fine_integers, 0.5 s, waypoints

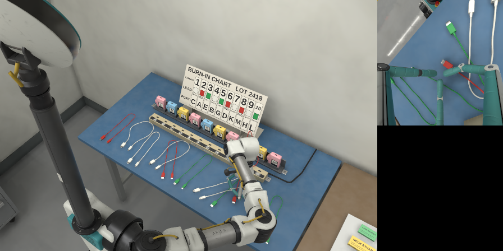R 560 -239 793, -33 -11 -94, 88 31 -35, 16, tips 0 -15 168, 13 7 167, -12 7 167. Base. Camera -230 -603 2300, 51 41 -75, 58 -81 -4
56012,-23877,79254,-16739,-23722,4234,1626,0,-1476,16790,1281,731,16722,-1224,695,16740,0,0,0

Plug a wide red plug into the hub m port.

57748,-21133,80214,-17671,-22946,4050,1632,0,-1476,16760,1228,722,16728,-1229,706,16732,5,16,1
